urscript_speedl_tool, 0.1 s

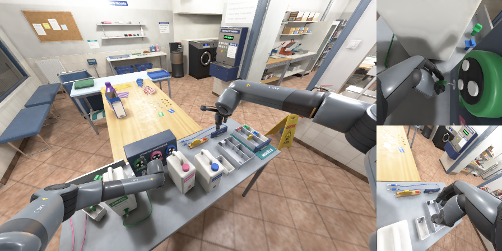R 157 420 514, 1 100 0, 28 0 96, 34, tips 17 22 124, 26 72 124, 6 72 124, -13 40 67. L -271 752 408, -19 75 63, 53 -46 71, 2, tips 16 -34 123, 25 -59 125, 6 -45 63, -14 -43 56. Base. Camera 1688, 0 63 77, 100 0 0

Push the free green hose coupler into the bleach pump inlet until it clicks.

speedl(in_tool([0.000, 0.000, 0.000, 0.00, 0.00, 0.00]), a=5) # right
rq_move(165) # right
set_thumb([0.000, 0.000, 0.000]) # right
set_index([0.000, 0.000, 0.000]) # right
set_middle([0.000, 0.000, 0.000]) # right
set_ring([0.000, 0.000, 0.000]) # right
speedl(in_tool([0.004, 0.001, 0.007, 0.00, 0.00, 0.00]), a=5) # left
rq_move(255) # left
set_thumb([0.000, 0.000, 0.000]) # left
set_index([0.000, 0.000, 0.000]) # left
set_middle([0.000, 0.000, 0.000]) # left
set_ring([0.000, 0.000, 0.000]) # left
set_base([0.000, 0.000, 0.00])
